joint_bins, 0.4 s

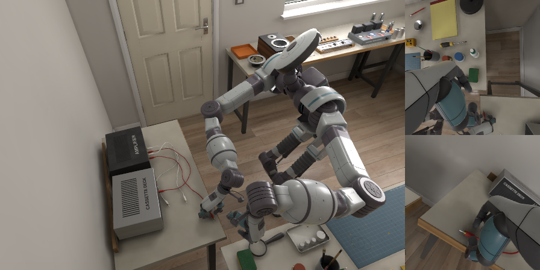R joints 108 -6 -93 80 37 -84 88, 721 336 10, 2 0 -100, 100 4 2, 13, tips 24 35 133, 26 81 135, 9 54 93. L joints 122 74 -66 83 95 -110 134, 708 577 332, 34 -61 -71, 41 -59 70, 16, tips 24 -33 133, 25 -84 135, 8 -54 93. Torso joints 349. Base. Camera 943 1005 1277, -20 -68 -70, -95 32 -4

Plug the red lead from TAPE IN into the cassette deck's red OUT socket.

123 128 131 127 123 127 125 28 128 128 128 128 128 128 128 128 128 128 128 128 128 128 128 128 34 128 128 128 128 128 128 128 128 128 128 128 128 128
